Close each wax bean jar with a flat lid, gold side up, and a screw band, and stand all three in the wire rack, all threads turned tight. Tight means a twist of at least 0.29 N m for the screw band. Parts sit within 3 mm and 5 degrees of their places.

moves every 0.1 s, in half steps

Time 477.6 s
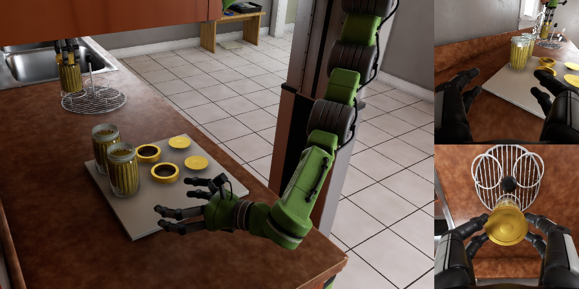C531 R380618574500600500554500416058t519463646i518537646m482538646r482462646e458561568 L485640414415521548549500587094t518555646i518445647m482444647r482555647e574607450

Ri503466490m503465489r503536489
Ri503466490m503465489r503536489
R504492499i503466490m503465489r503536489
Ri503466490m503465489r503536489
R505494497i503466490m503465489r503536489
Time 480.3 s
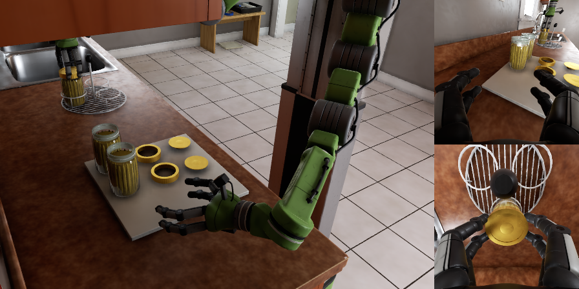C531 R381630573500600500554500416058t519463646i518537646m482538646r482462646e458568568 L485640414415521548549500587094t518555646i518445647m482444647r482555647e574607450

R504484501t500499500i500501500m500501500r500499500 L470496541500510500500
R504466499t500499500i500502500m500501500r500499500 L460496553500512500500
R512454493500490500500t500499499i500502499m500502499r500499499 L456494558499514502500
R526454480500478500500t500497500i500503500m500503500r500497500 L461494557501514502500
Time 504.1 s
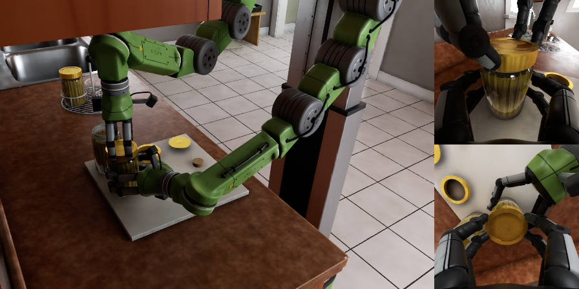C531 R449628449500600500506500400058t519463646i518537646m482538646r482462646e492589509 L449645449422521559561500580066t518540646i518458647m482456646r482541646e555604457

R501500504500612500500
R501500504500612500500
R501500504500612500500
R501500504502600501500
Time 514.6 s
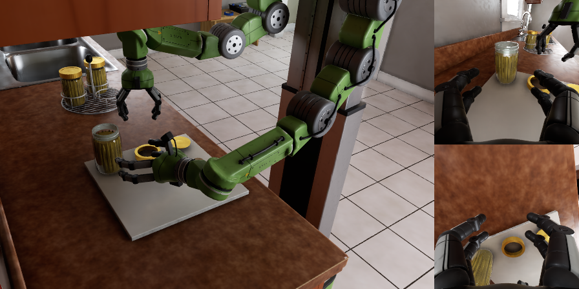C531 R452641514500600500597500525069t518457646i518543646m482543646r482457646e517593554 L458639454422521559560500580094t518555646i518445647m482445647r482555647e566609464

R615526446499398498500
R609524454499406498500e546516521 Le500502500
R600518462498416499500e537520523 Le498494499
R579512473499436498500
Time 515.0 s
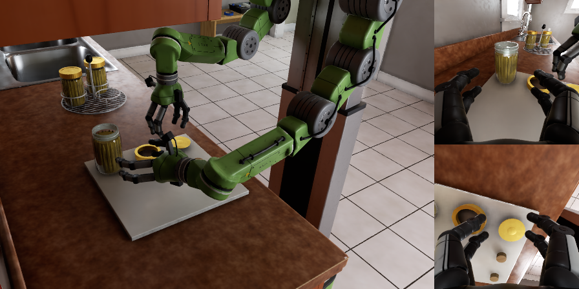C531 R474646504499600500560500580069t518457646i518543646m482543646r482457646e527596559 L458639454422521559560500580094t518555646i518445647m482445647r482555647e566609464

R548506487499462498500
R522502496499484498500
hold
hold
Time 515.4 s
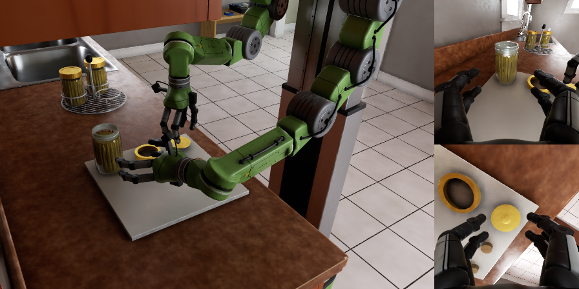C531 R481647502500600500544500590069t518457646i518543646m482543646r482457646e529596561 L458639454422521559560500580094t518555646i518445647m482445647r482555647e566609464

R501500502500500500500
hold
R502498501
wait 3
R500512500 L501498502
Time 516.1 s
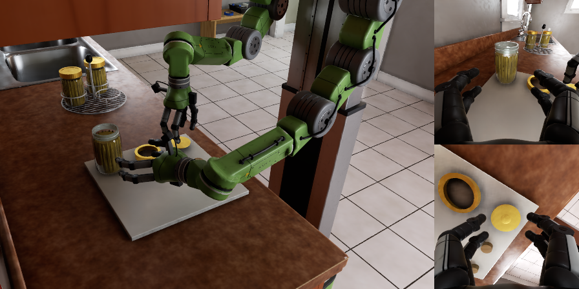C531 R481647502500600500544500590069t518457646i518543646m482543646r482457646e529596561 L458639454422521559560500580094t518555646i518445647m482445647r482555647e566609464

R501524498
R501532498
R502528499
R502518501
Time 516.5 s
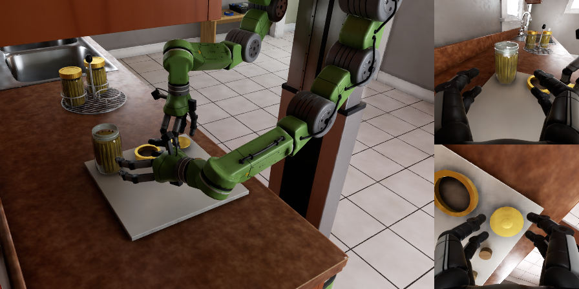C531 R481652501501600500544499590069t518457646i518543646m482543646r482457646e529599560 L458639454422521559560500580094t518555646i518445647m482445647r482555647e566609464

hold
hold
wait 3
R501500502
R501502504
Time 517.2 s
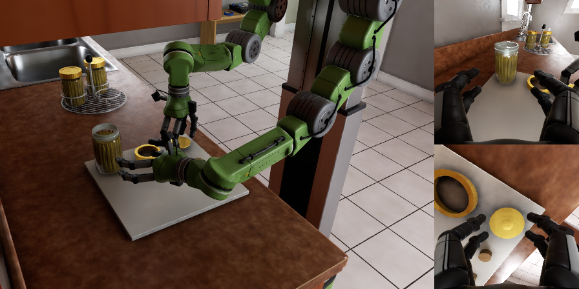C531 R480653501500600500544500590069t518457646i518543646m482543646r482457646e529599560 L458639454422521559560500580094t518555646i518445647m482445647r482555647e566609464

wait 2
R502498501
hold
Rt500506500i500494500m500494500r500506500
Rt500512500i500489500m500489500r500511500
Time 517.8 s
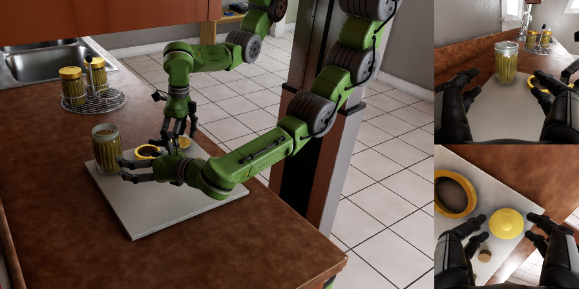C531 R480653501500600500544500590065t518460646i518541646m482540646r482459646e529599561 L458639454422521559560500580094t518555646i518445647m482445647r482555647e566609464

Rt500512500i500488500m500488500r500512500
Rt500501500i500498500m500498500r500502500
Rt500504499i500492499m500492499r500508499
Rt500505499i500492498m500492498r500508498
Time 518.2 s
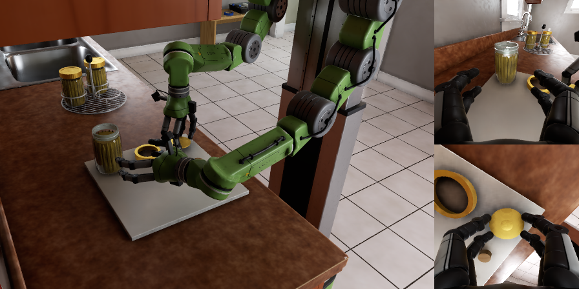C531 R480653501500600500544500590048t518467646i518532646m482532646r482468646e529599561 L458639454422521559560500580094t518555646i518445647m482445647r482555647e566609464

R502494501i500491499m500491499
R501484502t500506500i500492499m500492499r500508499
R493470496500492500500t500505500i500491499m500491499r500510499
R479464488500480500500t500505499i500490498m500490498r500512498
